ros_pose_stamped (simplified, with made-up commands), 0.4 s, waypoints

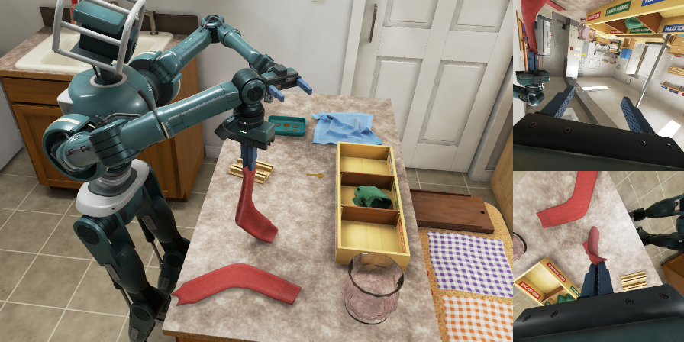R 511 -178 243, 0 1 -100, -98 20 0, 4. L 536 190 247, 69 -72 -1, 72 69 1, 85. Base. Camera 775 -993 900, -23 75 -62, 95 30 1
right_pose: {position: {x: 0.5106, y: -0.1782, z: 0.2431}, orientation: {x: -0.634, y: 0.773, z: 0.002, w: 0.001}}
right_gripper: {position: 0.0037}
left_pose: {position: {x: 0.5363, y: 0.1896, z: 0.2472}, orientation: {x: 0.284, y: 0.652, z: -0.273, w: 0.648}}
left_gripper: {position: 0.0853}
base: {forward: 0.0000, left: 0.0000, turn_left: 0.000}

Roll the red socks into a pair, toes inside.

right_pose: {position: {x: 0.5418, y: -0.1899, z: 0.2857}, orientation: {x: -0.767, y: 0.641, z: -0.025, w: 0.022}}
right_gripper: {position: 0.0000}
left_pose: {position: {x: 0.5364, y: 0.1897, z: 0.2471}, orientation: {x: 0.284, y: 0.652, z: -0.274, w: 0.647}}
base: {forward: 0.0001, left: 0.0000, turn_left: 0.000}
